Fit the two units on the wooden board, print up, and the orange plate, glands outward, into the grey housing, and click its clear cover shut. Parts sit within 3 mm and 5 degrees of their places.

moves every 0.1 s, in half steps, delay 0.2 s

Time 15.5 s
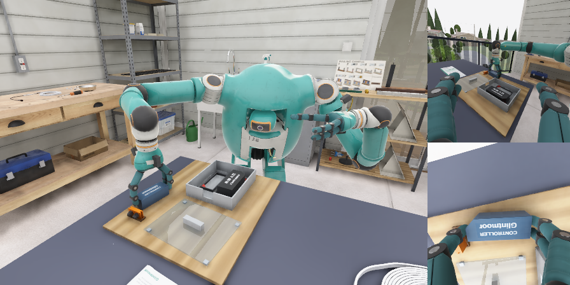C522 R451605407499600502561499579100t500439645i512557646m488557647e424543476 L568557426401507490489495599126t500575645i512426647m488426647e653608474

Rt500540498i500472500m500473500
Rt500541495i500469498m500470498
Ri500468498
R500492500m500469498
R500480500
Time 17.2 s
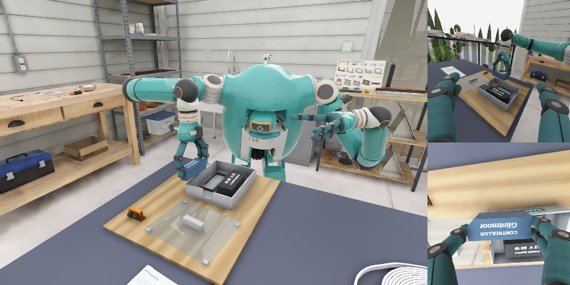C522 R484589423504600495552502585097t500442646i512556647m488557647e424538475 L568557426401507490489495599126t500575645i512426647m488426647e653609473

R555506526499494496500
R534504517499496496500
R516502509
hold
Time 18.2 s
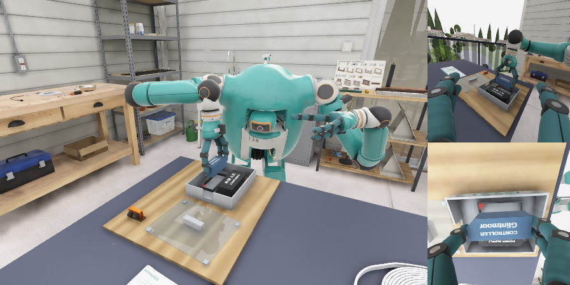C522 R499591430508599492547503588097t500442646i512556647m488557647e428541469 L568557426401507490489495599126t500575645i512426647m488426647e653609473

R501542502
R499534503
R500520500
R500512500
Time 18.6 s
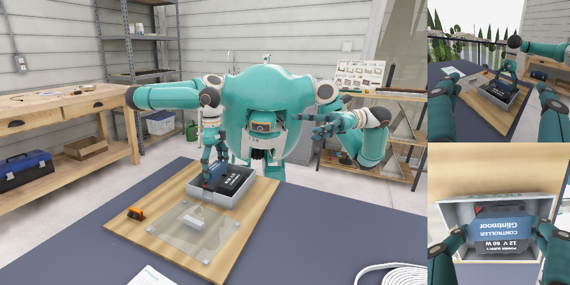C522 R499597431507599493547503588097t500442646i512556647m488557647e428544468 L568557426401507490489495599126t500575645i512426647m488426647e653609473

R500508500
R499504503
R498500505
R498500507501500502500
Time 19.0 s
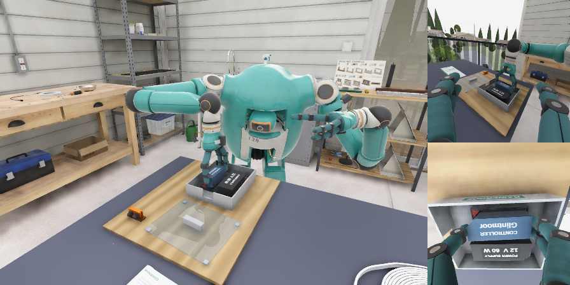C522 R499601431507599493547503588097t500442646i512556647m488557647e428546469 L568557426401507490489495599126t500575645i512426647m488426647e653609473

R498500507503500503500
R501502502507500506500
R504506499510500509500
R504506499512500508500
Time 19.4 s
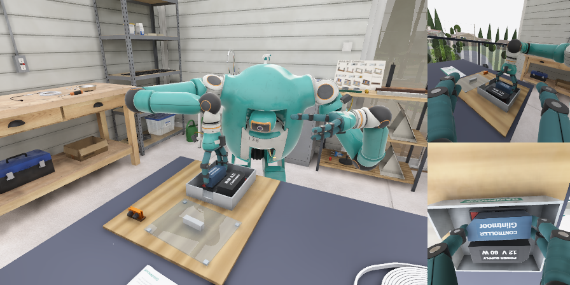C522 R499601432506600493547503588097t500442646i512556647m488556647e428546469 L568557426401507490489495599126t500575645i512426647m488426647e653609473

R504506499509500507500
R502508499507500506500
R501508497
R501506497500500500500
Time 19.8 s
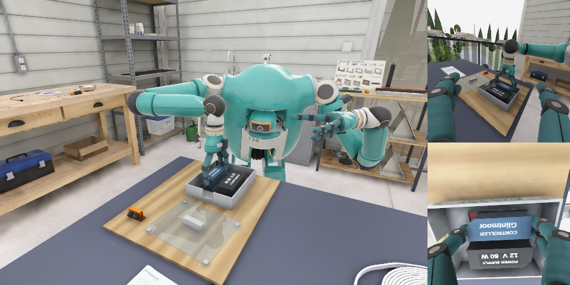C522 R499602431500600501548499588097t500442646i512556647m488556647e432548464 L568557426401507490489495599126t500575645i512426647m488426647e653609473

R502506499
R500504500
hold
hold
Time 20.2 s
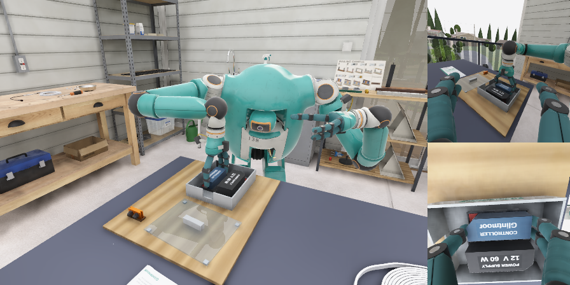C522 R500604431499600501548499588097t500442646i512556647m488556647e433548463 L568557426401507490489495599126t500575645i512426647m488426647e653609473

Rt500520501i500484501m500484501
R500502500t500499500i500499500m500499500
Rt500498500i500501500m500501500
R500498500t500498500i500503500m500503500
R500492500t500498500i500504500m500504500
R500482500t500494500i500506500m500506500
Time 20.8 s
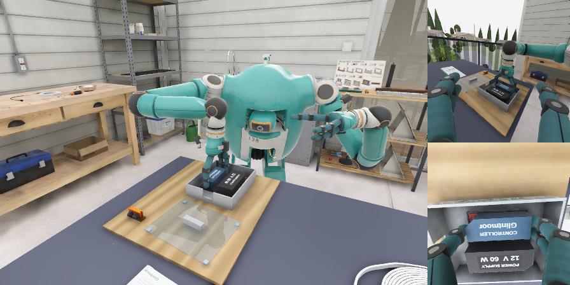C522 R500604431499600502548499588102t500439645i512558647m488558647e433549463 L568557426401507490489495599126t500575645i512426647m488426647e653609473

R500470500t500495500i500504500m500504500
R500462500t500498500e503474497
R500468500
R500478500
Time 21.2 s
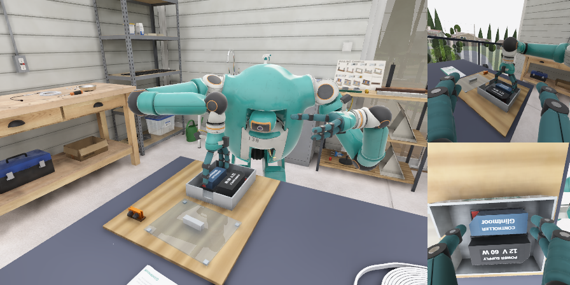C522 R500599431499600502548499588112t500434645i512563647m488563647e433547463 L568557426401507490489495599126t500575645i512426647m488426647e653609473

Rt500501500
R500496500
hold
hold
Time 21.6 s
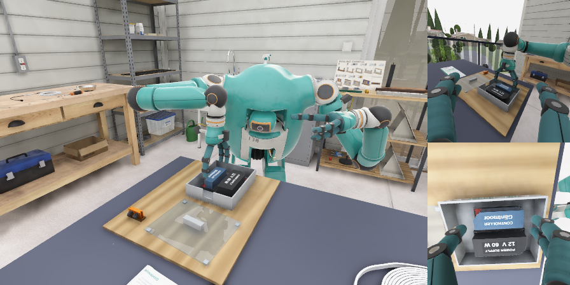C522 R500594431499600502548499588111t500435645i512563647m488563647e433543462 L568557426401507490489495599126t500575645i512426647m488426647e653609473

R490496491492500501500t500505500i500496500m500497500
R476490482482500503500t500512500i500488500m500489500
R456482470469500504500m500489500
R441478459457500504500t500509500i500489500m500489500
R430474448451500506500t500505500i500488500m500489500
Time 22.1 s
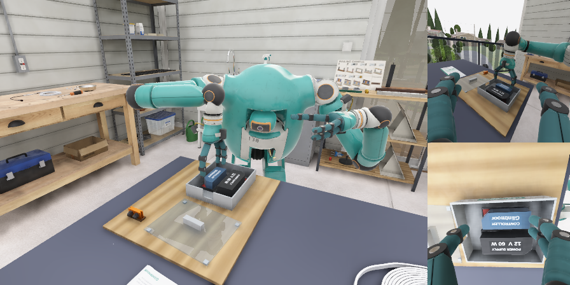C522 R496593428498600492547508588098t500442645i512557647m488558647e431542465 L568557426401507490489495599126t500575645i512426647m488426647e653609473

R424474444454500507500t500504500i500488500m500489500
R420482439466500507500t500505500i500488500m500489500
R416490434480500508500t500507500i500489500m500488500
R418500433494502507500t500509500i500495500m500495500
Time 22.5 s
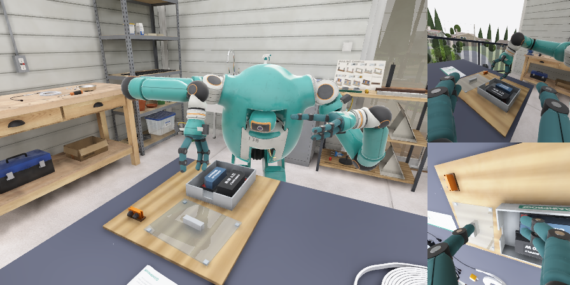C522 R480588415494591459547539579077t500449645i512543647m488545647e422537479 L568557426401507490489495599126t500575645i512426647m488426647e653609473

R418506433510502503500t500509500i500495500m500495500
R421514434525502499500t500509500i500498500m500497500e513508467
R426520437536502494500t500503500i500496500m500495500
R434520442539502491500t500501500i500499500m500498500
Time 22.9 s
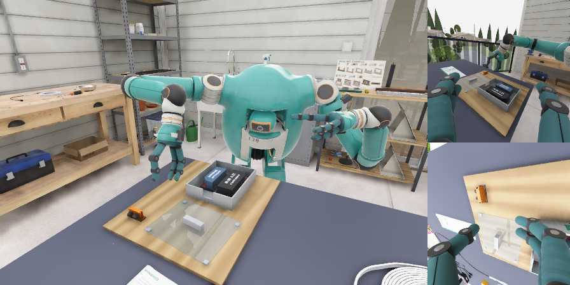C522 R462588400491591460546540579060t500459645i512536647m488537647e421536484 L568557426401507490489495599126t500575645i512426647m488426647e653609473

R444522451539500491500t500505499i500496499m500496499
R452518459535500491500t500501500i500501500m500500499
R464514469526500494500t500504499i500497499m500497499
R475510480516500498500t500501500i500502500m500502500
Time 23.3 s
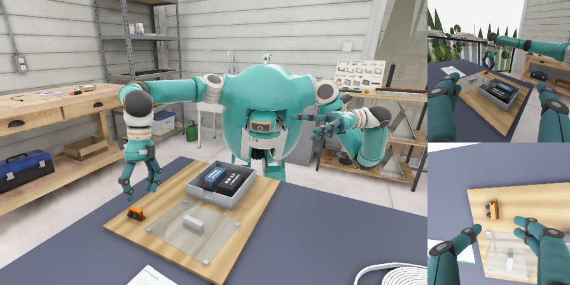C522 R448593389498599489548510587052t500463645i512533646m488533646e428540469 L568557426401507490489495599126t500575645i512426647m488426647e653609473

R487504490
hold
hold
R498500501500502500500
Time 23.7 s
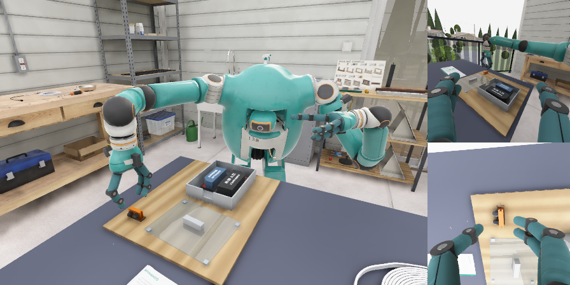C522 R444595386500600500548500588052t500465645i512533646m488534646e435542460 L568557426401507490489495599126t500575645i512426647m488426647e653609473

hold
hold
R502510499t500501500i500499500m500499500
R502520499500498500500t500504500i500495500m500495500
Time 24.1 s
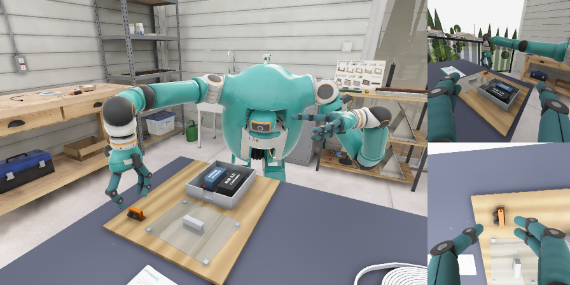C522 R444595386500600500549500587052t500465645i512534646m488534646e435542460 L568557426401507490489495599126t500575645i512426647m488426647e653609473

R500526500502498499500
R499528498t500504500
R499528498t500504500i500495500m500496500
R500528500t500504500i500495500m500496500
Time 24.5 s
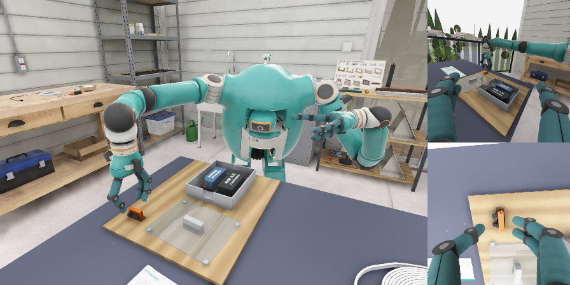C522 R444599386501600501548499588045t500468645i512530646m488531646e435544460 L568557426401507490489495599126t500575645i512426647m488426647e653609473

R500526500t500504500m500496500
R500522500t500504500i500496500m500496500
R500518500t500504500i500496500m500496500
R500514500t500504500i500496500m500496500
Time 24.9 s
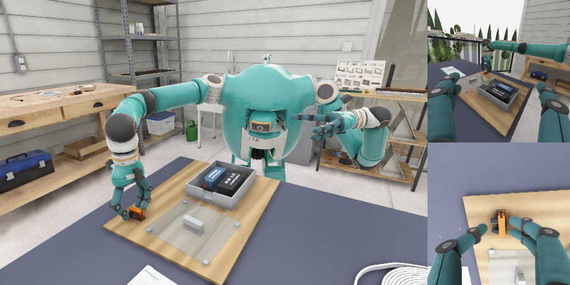C522 R444605386501600501548499588036t500472645i512526646m488526646e436547459 L568557426401507490489495599126t500575645i512426647m488426647e653609473

Rt500504500i500496500m500496500
Rt500504500i500496500m500496500
Rt500504500i500496500m500496500
Rt500504500i500496500m500496500
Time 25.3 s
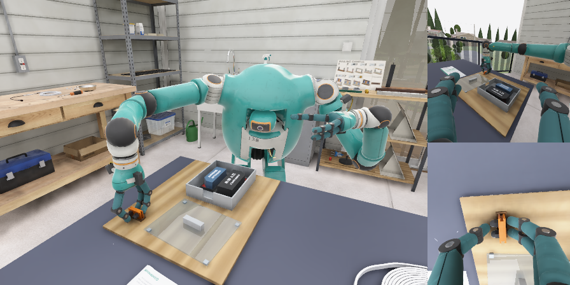C522 R444607386501600501548499588027t500477645i512521646m488522646e436548460 L568557426401507490489495599126t500575645i512426647m488426647e653609473

Rt500504500i500496500m500496500
Rt500504500i500496500m500496500
Rt500499500i500501500m500496500
R500494500t500505498i500495498m500496499
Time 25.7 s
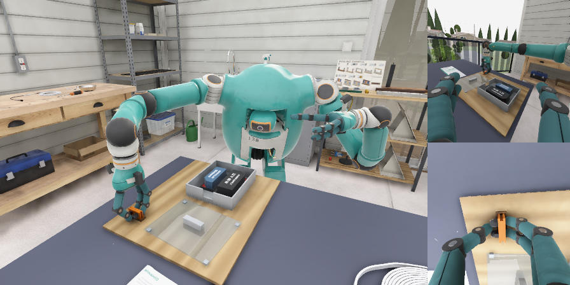C522 R444607386501600501548499588020t500481645i512518647m488518646e436548460 L568557426401507490489495599126t500575645i512426647m488426647e653609473

R502484499t500518492i500485494m500487495
R504466500t500530484i500476490m500478490
R512452504t500529484i500477489m500478489
R535444512499500498500t500522489i500481492m500482492
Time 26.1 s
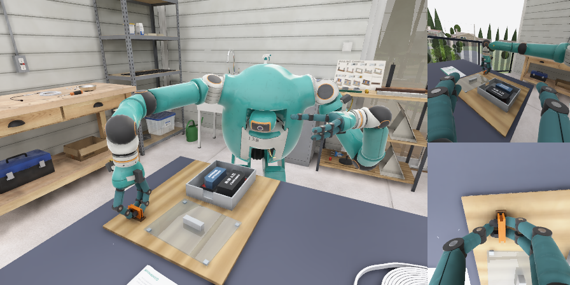C522 R444605386501600501548499588015t500483644i512516646m488516646e436547460 L568557426401507490489495599126t500575645i512426647m488426647e653609473

R557446520499498496500t500519491i500482493m500484493
R574462525499498496500
R586480528498500494500
R589494530498500494500
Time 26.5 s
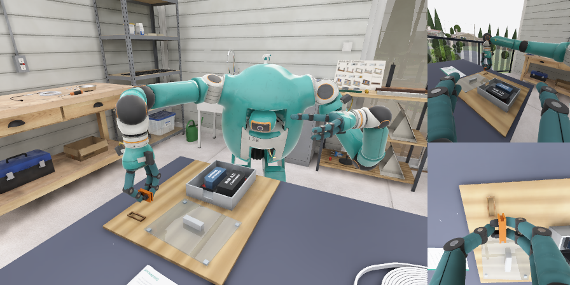C522 R454593389502600499547500588014t500485644i512516646m488516646e434543461 L568557426401507490489495599126t500575645i512426647m488426647e653609473

R589498530500500494500
R589504530500500494500t500522489i500480491m500481491
R589508530498500494500t500521490m500481492
R584510527498500494500t500519492i500482493m500483493
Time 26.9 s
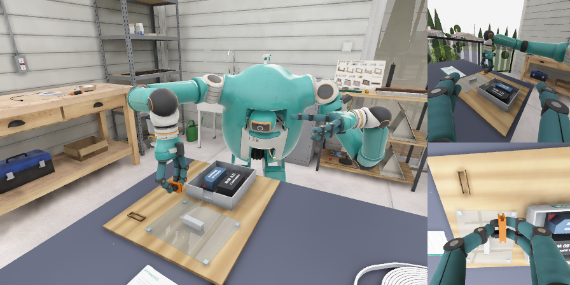C522 R473591395506600498547499588014t500485644i512516646m488516646e434543462 L568557426401507490489495599126t500575645i512426647m488426647e653609473

R574510525498500494500
R555508519t500519491
R532504511
R517502504501498497500
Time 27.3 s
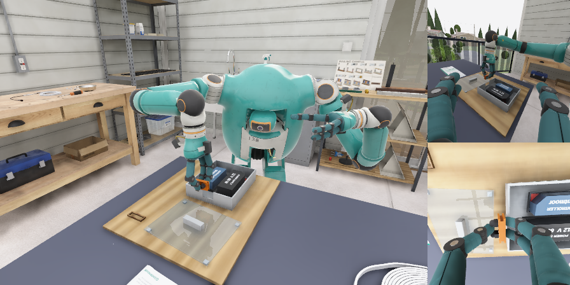C522 R491594401509600496547500588014t500484644i512516646m488515646e436545459 L568557426401507490489495599126t500575645i512426647m488426647e653609473

hold
R500500500499500498500
hold
hold
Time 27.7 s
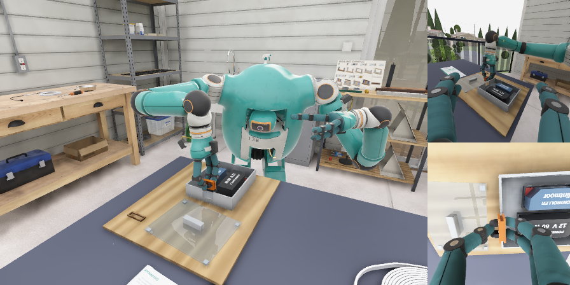C522 R494594402510599496547499588014t500484644i512516646m488515646e437546458 L568557426401507490489495599126t500575645i512426647m488426647e653609473

R498504501505498496500
R499508503508498493500
R501510502506498493500
R500510500
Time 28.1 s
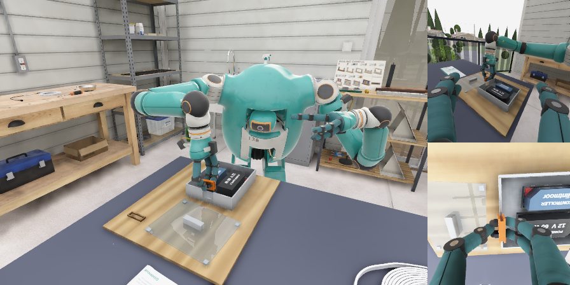C522 R494595403512599498546496589014t500484644i512516646m488515646e437546458 L568557426401507490489495599126t500575645i512426647m488426647e653609473

R500508500
R500508500
R498506501
R496502501
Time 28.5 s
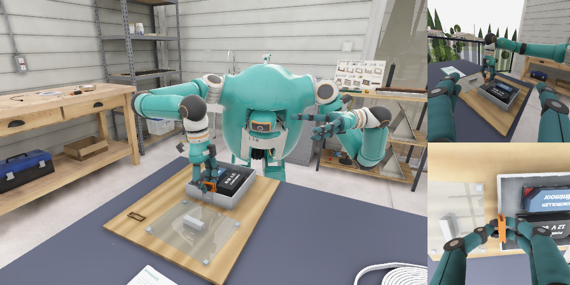C522 R494596403514599500545493589014t500484644i512516646m488515646e436548459 L568557426401507490489495599126t500575645i512426647m488426647e653609473

R496500501501500502500
R498500501501500504500
R500502500503500507500
R502502499506500510500
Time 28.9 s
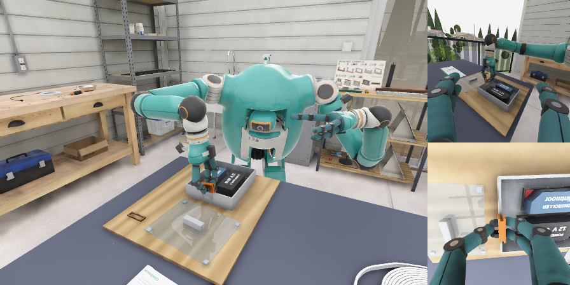C522 R493597403513599500546494589014t500484644i512516646m488515646e436548459 L568557426401507490489495599126t500575645i512426647m488426647e653609473

R502504499507500512500
R502504499506500510500
R502506499
R502508499501500502500
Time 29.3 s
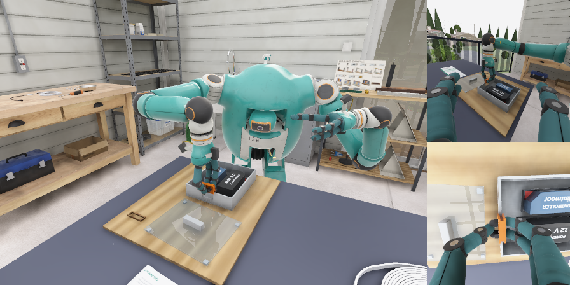C522 R494598403506600504546493589014t500484644i512516646m488515646e439547456 L568557426401507490489495599126t500575645i512426647m488426647e653609473

hold
hold
hold
R500506500
R500512500
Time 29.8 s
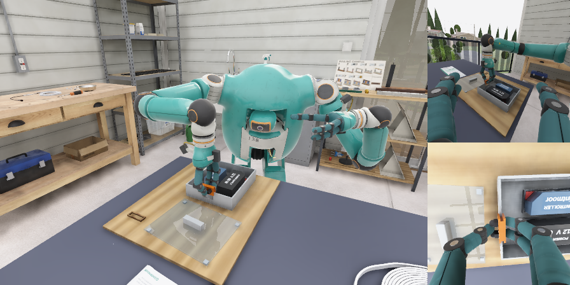C522 R494599403504600505546493589014t500484644i512516646m488515646e441548454 L568557426401507490489495599126t500575645i512426647m488426647e653609473

R500518500
R502518499
R500516500e500500500
R500510500
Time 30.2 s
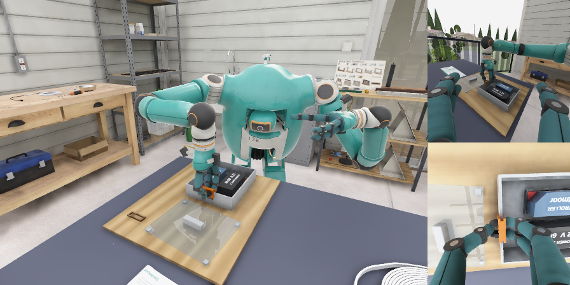C522 R494602403504600505546493589014t500484644i512516646m488515646e441549454 L568557426401507490489495599126t500575645i512426647m488426647e653609473

R500504500
Rt500519491i500482492
Rt500522489i500480491m500481491
Rt500525487i500477489m500478489
Rt500521490i500482492m500482492
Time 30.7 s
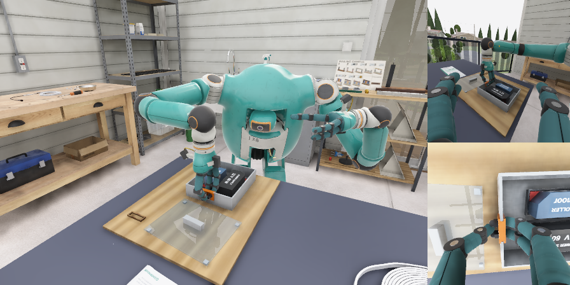C522 R494603403504600505546493589014t500484644i512516646m488515646e441549455 L568557426401507490489495599126t500575645i512426647m488426647e653609473

Rt500507497i500494498m500494498
R500500500t500499500i500501500m500501500
Rt500498500i500502500m500503500
R500498500t500497500i500503500m500504500
R500492500t500496500i500504500m500504500
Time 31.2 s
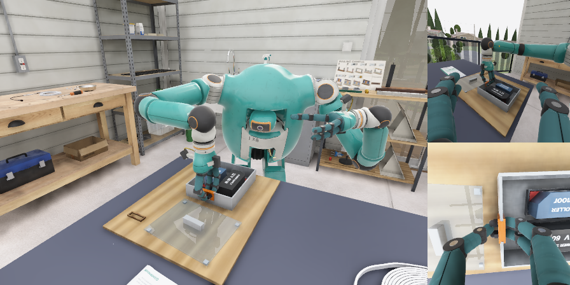C522 R494603403504600505546493589016t500483644i512516646m488516646e441549455 L568557426401507490489495599126t500575645i512426647m488426647e653609473

R500482500t500486501i500514501m500512501
R499466498498500501500t500485501i500512501m500511501
R497452493492502501500t500490501m500509501
R492458473478504504500t500497500i500504500m500505500
